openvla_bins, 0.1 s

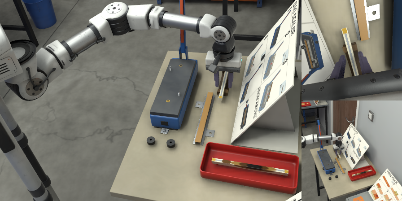R 251 -59 1330, 13 71 69, -95 -11 29, 33. Base. Camera 941, -14 -71 -69

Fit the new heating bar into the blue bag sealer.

128 128 128 128 128 128 0 128 128 128
